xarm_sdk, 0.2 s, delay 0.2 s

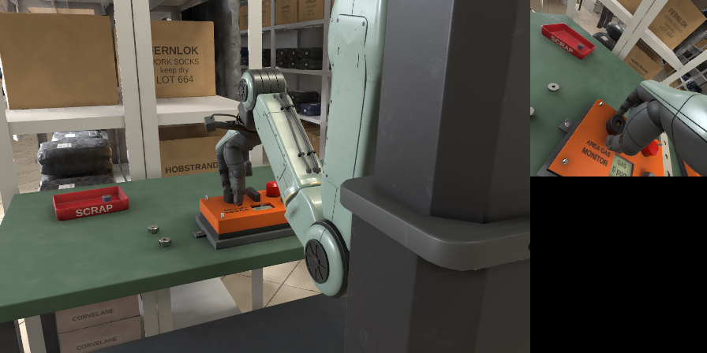R 519 49 75, 0 0 -100, 100 6 0, 29, tips 19 23 149, 20 89 150, 8 52 90, -13 48 80. Base. Camera -326 281 367, 90 -33 -28, -34 -94 0
arm.set_servo_cartesian([519.2, 49.4, 74.9, 179.8, 0.0, 93.4])
arm.set_gripper_position(214)
arm.move_thumb(19.4, 22.7, 148.5)
arm.move_index(20.0, 89.2, 149.9)
arm.move_middle(7.9, 52.4, 89.9)
arm.move_ring(-13.1, 48.4, 79.6)
base.move(0.0, 0.0, 0.0)

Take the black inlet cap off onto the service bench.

arm.set_servo_cartesian([519.2, 49.3, 73.7, 180.0, 0.1, 93.4])
arm.set_gripper_position(163)
arm.move_thumb(19.4, 27.7, 148.5)
arm.move_index(19.6, 83.8, 150.0)
arm.move_middle(7.9, 52.3, 90.3)
arm.move_ring(-13.3, 48.4, 79.9)
